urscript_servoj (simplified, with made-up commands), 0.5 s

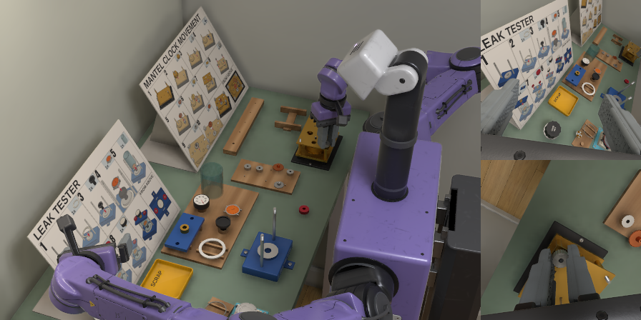R joints 74 131 87 127 69 83 -154, 234 -525 85, 4 5 -100, 81 58 6, 18. L joints 145 50 29 92 22 -66 124, 563 193 343, 19 -85 -50, -94 -31 16, 94. Torso joints 787. Base. Camera 51 1129 1461, 19 -73 -66, -97 -24 0
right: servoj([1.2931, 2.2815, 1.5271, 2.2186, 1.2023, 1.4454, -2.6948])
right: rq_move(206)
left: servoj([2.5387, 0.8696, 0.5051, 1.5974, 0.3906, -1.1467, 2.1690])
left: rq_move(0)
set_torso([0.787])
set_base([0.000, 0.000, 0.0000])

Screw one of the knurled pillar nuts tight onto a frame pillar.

right: servoj([1.2934, 2.2790, 1.5208, 2.2194, 1.1990, 1.4400, -2.6895])
right: rq_move(165)
left: servoj([2.5380, 0.8696, 0.5053, 1.5965, 0.3909, -1.1473, 2.1688])
